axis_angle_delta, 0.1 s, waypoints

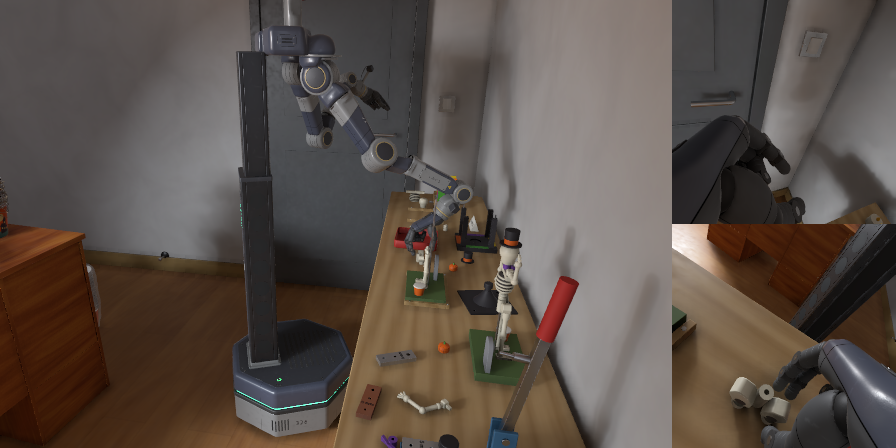R 399 -350 27, -5 -13 -99, -93 37 0, 34, tips 15 22 124, 24 72 125, 6 71 125, -10 40 66, -21 39 60. L 535 433 410, 66 -36 -65, -48 -88 1, 14, tips 15 -26 124, 15 -68 125, 7 -44 74, -10 -40 66, -22 -39 59. Base. Camera -216 -1655 648, 22 91 -35, 97 -23 1

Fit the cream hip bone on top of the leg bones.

right position: 0.0 0.0 0.0; rotation: -0.35 -0.79 0.51 0.6; gripper: 2.7; thumb: 0.0 0.5 0.0; index: 0.0 -0.5 0.0; middle: 0.0 -0.5 0.0; ring: 0.0 0.0 -0.1; little: 0.0 0.0 0.0
left position: 0.0 0.1 0.0; gripper: 1.5; thumb: 0.0 0.0 0.0; index: 0.0 0.0 0.1; middle: 0.0 0.0 -0.1; ring: 0.0 0.0 0.0; little: 0.1 0.0 -0.1
base: 0.0 0.1 0.0
